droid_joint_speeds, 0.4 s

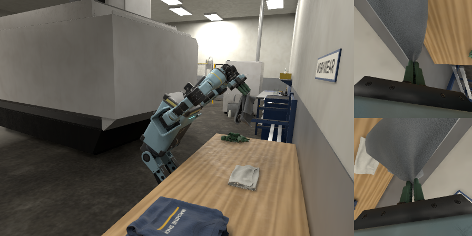R joints 158 23 -79 78 81 -96 -81, 590 -122 1312, 72 0 -70, 49 71 50, 7. L joints 161 24 -82 80 84 -95 -80, 582 130 1315, 72 1 -69, -49 71 -50, 3. Torso joints 361. Base. Camera 777 -1703 1449, -39 90 -20, 92 40 2

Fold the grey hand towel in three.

[-0.24, 0.22, 0.14, 0.38, 0.13, 0.09, 0.50, 0.94, 0.04, -0.05, 0.03, -0.01, 0.06, -0.09, 0.04, 1.00, 0.000, 0.000, 0.000, 0.000]
